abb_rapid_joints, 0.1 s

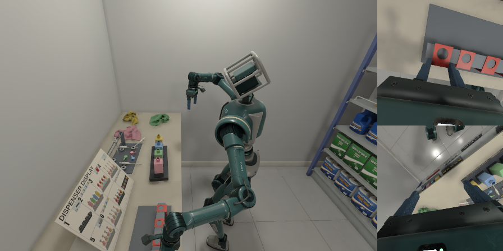R joints 112 34 -86 104 -68 101 -107, 401 -113 358, 0 0 -100, 0 100 0, 110. L joints -44 53 65 78 -114 84 -21, 178 734 92, 22 10 -97, 42 -91 0, 41. Torso joints 442. Base. Camera -26 1027 883, 32 -81 -50, -92 -38 4
T_ROB_R: MoveAbsJ [112.4,34.3,-85.9,104.2,-67.6,101.2,-107.0], vmax, fine, tool0;
T_ROB_R: g_MoveTo 110.0;
T_ROB_L: MoveAbsJ [-44.0,52.6,65.0,77.5,-113.7,83.9,-20.7], vmax, fine, tool0;
T_ROB_L: g_MoveTo 41.4;
Set_torso [442.2];
Set_base [0.0,0.0,0.0];

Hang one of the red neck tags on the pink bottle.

T_ROB_L: MoveAbsJ [-46.3,52.2,69.2,87.5,-113.2,90.0,-13.4], vmax, fine, tool0;
T_ROB_L: g_MoveTo 35.5;
Set_base [0.2,-0.2,0.0];
